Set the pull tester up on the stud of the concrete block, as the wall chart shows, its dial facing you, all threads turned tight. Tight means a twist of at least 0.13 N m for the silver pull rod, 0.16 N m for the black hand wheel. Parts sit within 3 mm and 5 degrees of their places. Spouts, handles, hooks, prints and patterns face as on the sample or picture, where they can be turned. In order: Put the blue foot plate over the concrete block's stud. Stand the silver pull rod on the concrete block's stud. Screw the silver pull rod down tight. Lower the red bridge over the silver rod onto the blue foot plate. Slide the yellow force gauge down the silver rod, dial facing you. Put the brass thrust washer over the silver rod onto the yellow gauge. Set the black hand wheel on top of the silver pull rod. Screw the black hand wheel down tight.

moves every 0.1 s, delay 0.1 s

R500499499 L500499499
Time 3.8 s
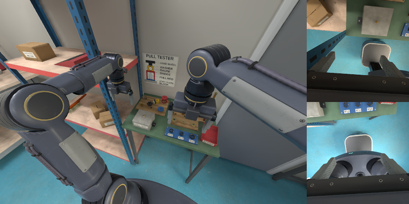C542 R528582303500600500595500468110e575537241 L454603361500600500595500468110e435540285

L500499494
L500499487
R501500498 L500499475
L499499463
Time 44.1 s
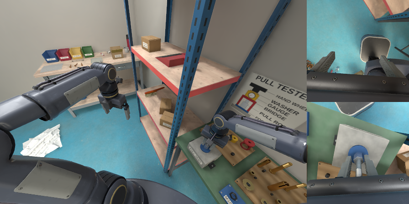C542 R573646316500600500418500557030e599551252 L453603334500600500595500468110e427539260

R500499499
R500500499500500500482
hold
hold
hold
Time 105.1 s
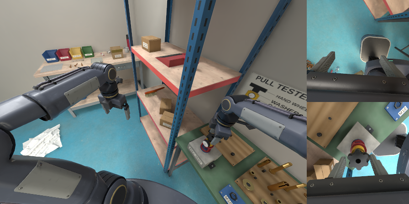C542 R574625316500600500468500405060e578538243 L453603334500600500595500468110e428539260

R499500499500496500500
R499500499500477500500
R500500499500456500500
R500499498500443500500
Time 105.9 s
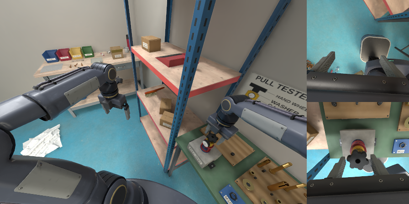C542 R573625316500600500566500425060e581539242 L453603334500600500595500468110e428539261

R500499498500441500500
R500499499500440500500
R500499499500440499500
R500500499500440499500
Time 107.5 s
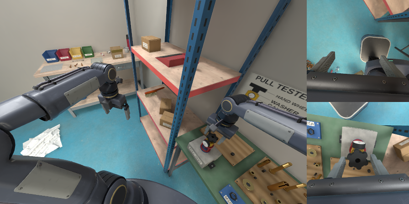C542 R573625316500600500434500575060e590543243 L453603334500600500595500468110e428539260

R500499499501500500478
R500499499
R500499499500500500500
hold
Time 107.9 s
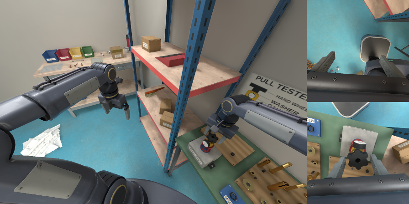C542 R573625316500600500433500575060e590543243 L453603334500600500595500468110e427539260

hold
hold
hold
hold
R500500499500523500500
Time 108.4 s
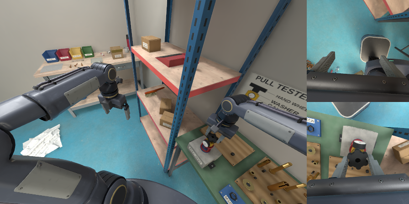C542 R573625316500600500433500575047e590543243 L453603334500600500595500468110e427539260

R500500499500547500500
R500500499500559500500
R500500499501559500500
R500500499501559500500
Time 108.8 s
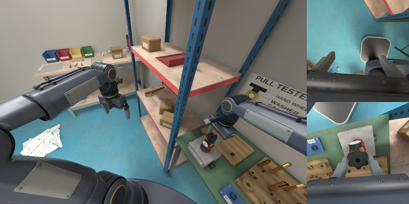C542 R573625316500600500490500600047e588542243 L453603334500600500595500468110e428539261

R500500499500558500500
R500500499501559500500
R500500500501559500500
R500500500501559500500
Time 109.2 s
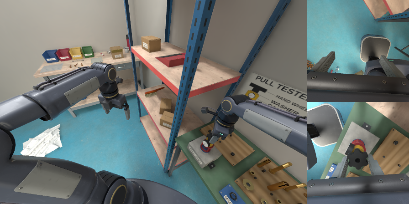C542 R573625316500600500567500574047e585541243 L453603334500600500595500468110e428539261

R500500500501559500500
R500500500501560500500
R500500500501559500500
R501500500501559500500
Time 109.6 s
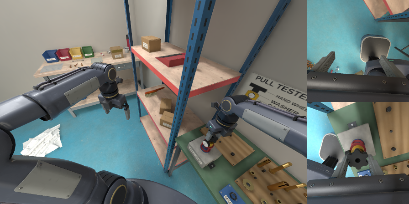C542 R573625316500600500599500490047e583540243 L453603334500600500595500468110e428539261

R501500500501559500500
R501500500501559499500
R501500500501559499500
R502500500501559500500
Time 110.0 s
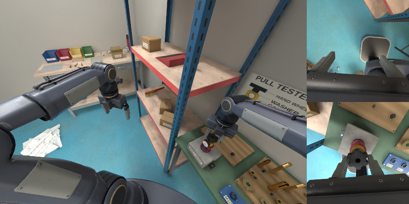C542 R573625316500600500559500419047e581539243 L453603334500600500595500468110e428539261

R502500500501559499500
R502500500500559499500
R502500500500556499513
R502500499501536499500
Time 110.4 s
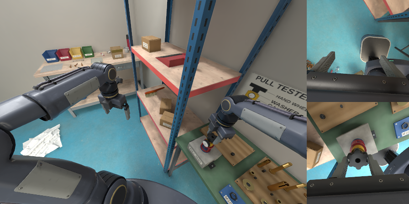C542 R573625316500600500489500401047e579539243 L453603334500600500595500468110e428539261

R502500499500514499500
hold
R500499499500496500500
R500499499500476500500
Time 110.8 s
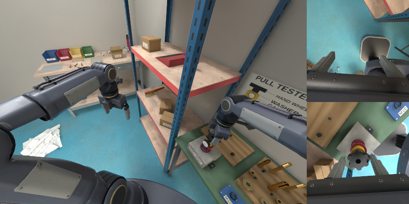C542 R573625316500600500468500405060e579539243 L453603334500600500595500468110e428539260

R500499499500455500500
R500499499500443500500
R500499498500441500500
R500500498500440500500
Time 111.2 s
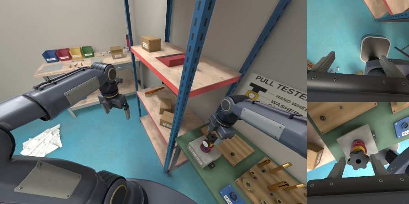C542 R573625316500600500529500404060e580539243 L453603334500600500595500468110e428539260

R500500498500440500500
R500499499500441500500
R500499499500440500500
R500499499500441500500
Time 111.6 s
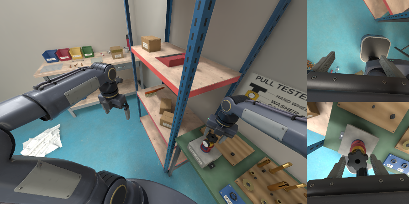C542 R573625316500600500591500458060e583540243 L453603334500600500595500468110e428539260

R500500499500440499500
R499500499500441499500
R499500499500441500500
R500499498500442500500
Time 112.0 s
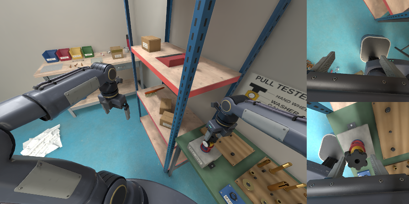C542 R573625316500600500587500549060e584541243 L453603334500600500595500468110e428539260

R501499499500440500500
R500499499500442500500
R500499499500441500500
R500499499500440500500
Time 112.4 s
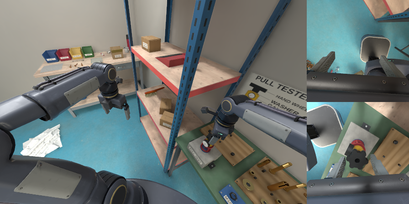C542 R573625316500600500532500595060e587541243 L453603334500600500595500468110e428539260

R500500499500441500500
R499500499500441499500
R500500498500445499500
R500499498500464500500
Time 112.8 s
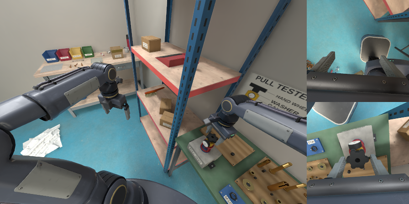C542 R573625316501600500443500582060e589542243 L453603334500600500595500468110e428539260

R500499499500486500500
hold
R500500499500500500478
hold
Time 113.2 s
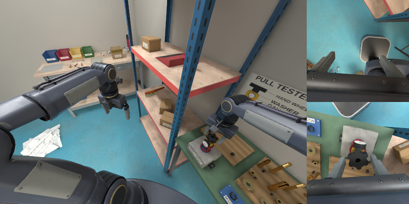C542 R573625316501600500433500575060e589543243 L453603334500600500595500468110e428539260

R500499499
hold
hold
hold
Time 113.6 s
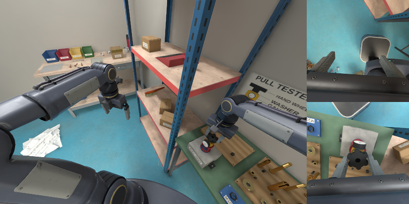C542 R573625316500600500433500575047e589543243 L453603334500600500595500468110e427539260

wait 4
R500498498
hold
hold
R500498498500523500500
R500498498500546500500
R500498498500558500500
R499498498501559500500
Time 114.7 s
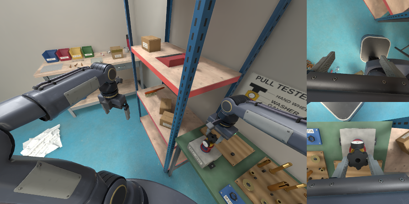C542 R573625316500600500469500595047e587542243 L453603334500600500595500468110e427539260

R499498498501559500500
R499498499501559500500
R499498499501559500500
R500498499501560500500
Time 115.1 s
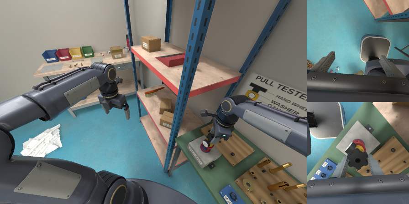C542 R573625315500600500559500581047e585541243 L453603334500600500595500468110e427539260

R500498499501559500500
R500498500501560500500
R500498500501559500500
R500498500501558500500
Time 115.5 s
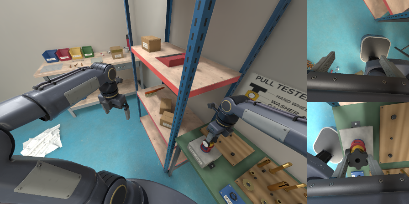C542 R573625315500600500598500521047e583540243 L453603334500600500595500468110e428539260

R501498500501559499500
R501498500501557499500
R501498500501545499500
R501498500501530499500
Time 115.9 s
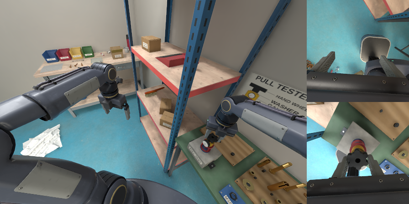C542 R573625316500600500583500444047e581539243 L453603334500600500595500468110e428539261

R501498500501521499500
R502498500501519499500
R502498500501519499500
R502498499501522499500
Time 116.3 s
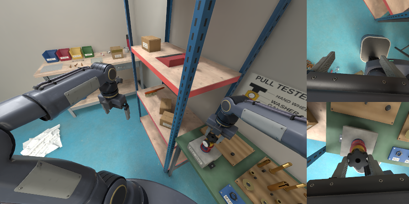C542 R573625316500600500561500421047e581539243 L453603334500600500595500468110e428539261

R502498499500535499500
R502498499500549499500
R502498499501557499500
R502498499500555499513
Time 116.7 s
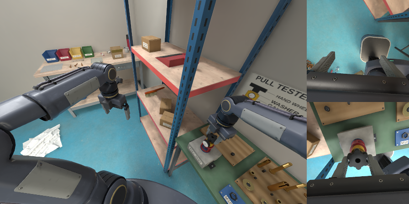C542 R573625316500600500500500400047e579539242 L453603334500600500595500468110e428539260

R502498499500535499500
R502498499500515499500
hold
hold
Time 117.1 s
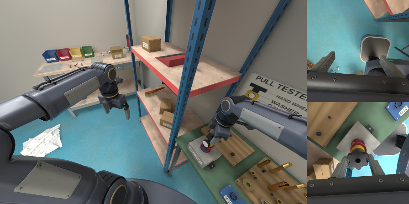C542 R573625316500600500468500405060e578538243 L453603334500600500595500468110e428539260

hold
R500500498500496500500
R500500498500477500500
R500500498500455500500
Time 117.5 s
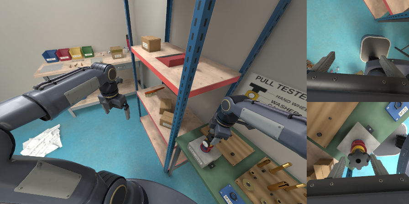C542 R573625316500600500473500404060e579538243 L453603334500600500595500468110e428539260

R500499499500443500500
R500499499500442500500
R500499499500441500500
R500500498500442500500e508503500
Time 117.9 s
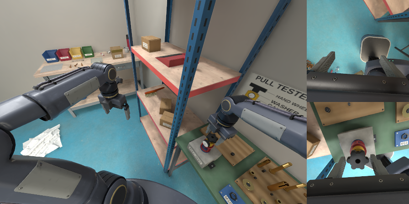C542 R573625316500600500549500413060e581539243 L453603334500600500595500468110e428539260

R500499498500441499500
R500499499500441499500
R499499499500442500500
R500500499500441500500
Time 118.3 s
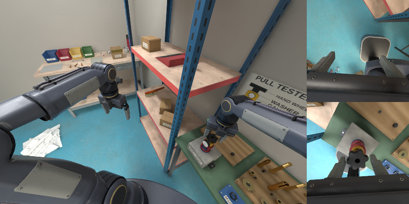C542 R573625316501600500598500478060e583540242 L453603334500600500595500468110e428539261

R500500499500441500500
R500499499500441500500
R500499499500441499500
R500499499500442499500
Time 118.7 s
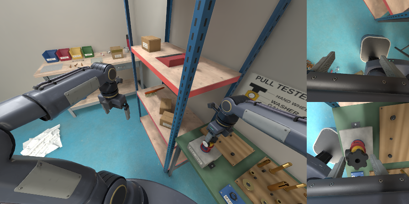C542 R573625316500600500581500558060e585541242 L453603334500600500595500468110e428539260

R500500498500441499500
R500499499500440500500
R500499499500441500500
R500499499499440500500
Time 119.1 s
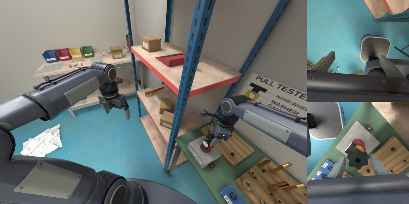C542 R573625316500600501512499599060e587542242 L453603334500600500595500468110e428539261

R500500498500441499500
R500500499500445500500
R499499499500464500500
R500499499500485500500
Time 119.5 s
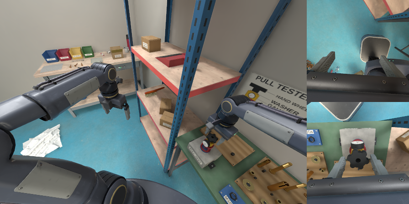C542 R573625316500600500435500576060e589543243 L453603334500600500595500468110e427539260

hold
R500500499500500500479
hold
hold
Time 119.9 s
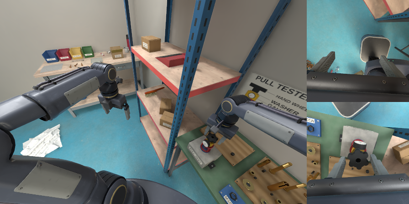C542 R573625316500600500433500574059e589543243 L453603334500600500595500468110e428539260

hold
R500499498
hold
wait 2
R500499498500523500500
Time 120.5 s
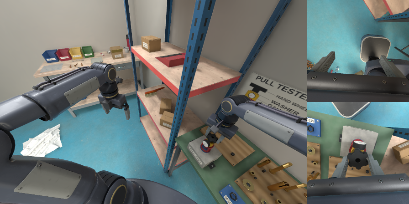C542 R573625316500600500433500574047e589543243 L453603334500600500595500468110e427539260

R500499498500547500500
R500499498500559500500
R500499498501559500500
R500499499501559500500
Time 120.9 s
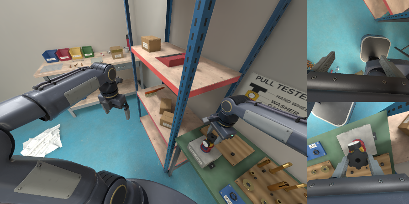C542 R573625316500600500509500600047e587542242 L453603334500600500595500468110e427539260

R500499499501559500500
R500499499501560500500
R500499499501559500500
R500499499501559500500
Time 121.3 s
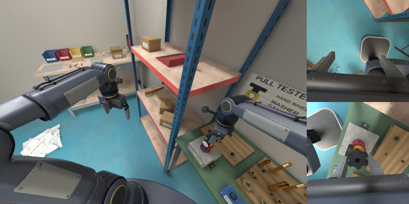C542 R573625315500600500575500566047e585541243 L453603334500600500595500468110e428539260

R500499500501558500500
R500499500501558500500
R500499500501559499500
R501499500501559499500
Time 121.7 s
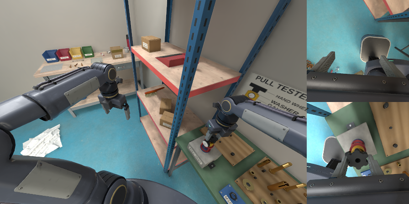C542 R573625316500600500599500490047e583540243 L453603334500600500595500468110e428539261

R501499500501559499500
R501499500501560499500
R501499500501560499500
R501499499501560499500
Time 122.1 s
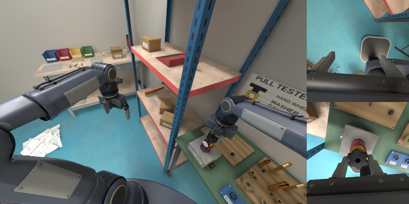C542 R573626316500600500551500414047e581539243 L453603334500600500595500468110e428539261

R502499499500559499500
R502499499500560499500
R502499499500554499513
R502499499500535499500
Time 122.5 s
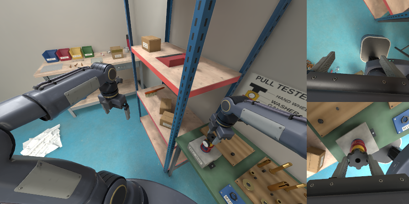C542 R573626316500600500481500402047e579539243 L453603334500600500595500468110e428539260

hold
R501499498500502500500
R500499498500496500500
R499500499500478500500
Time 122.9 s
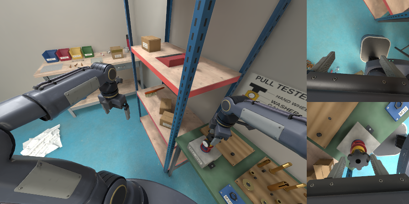C542 R573625316500600500473500404060e579538243 L453603334500600500595500468110e428539260

R499500499500458499500
R500500499500447499500
R500499498500444500500
R500499499500445500500
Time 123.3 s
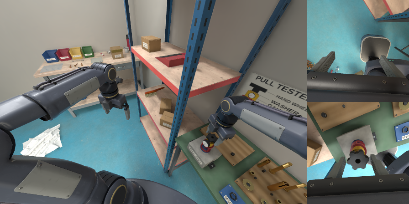C542 R573626316500600500535500406060e580539243 L453603334500600500595500468110e428539260

R500499499500444500500
R500499499500445500500
R500499499500446500500
R500499499500444500500
